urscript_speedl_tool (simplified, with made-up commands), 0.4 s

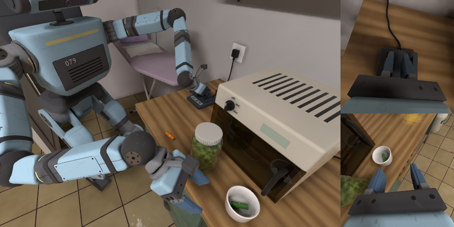R 61 386 169, 76 57 -32, -39 0 -92, 59. L 192 469 755, 71 59 39, 48 0 -88, 19. Camera 525, 0 64 77, 100 1 0

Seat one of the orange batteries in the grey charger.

right: speedl(in_tool([0.000, 0.000, 0.000, 0.00, 0.00, 0.00]), a=5)
right: rq_move(94)
left: speedl(in_tool([-0.019, 0.000, 0.014, 0.00, 0.00, 0.00]), a=5)
left: rq_move(203)
